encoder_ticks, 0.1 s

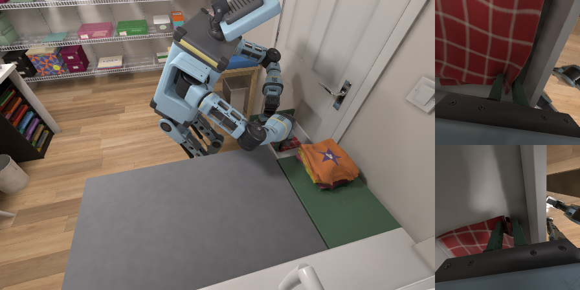R joints 92 20 -91 80 -112 75 123, 514 -81 675, -1 2 -100, -87 -49 0, 20. L joints 101 21 -110 99 68 -65 24, 427 60 676, 2 -4 -100, -87 -49 1, 20. Torso joints 384. Base. Camera 378 -950 1553, -18 66 -73, 97 26 0
3097,2273,1008,2953,773,2899,3449,20,3199,2289,801,3174,2817,1303,2325,20,384,0,0,2048

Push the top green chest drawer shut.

3098,2278,1009,2966,773,2902,3455,20,3202,2290,803,3178,2818,1300,2327,20,384,0,0,2048
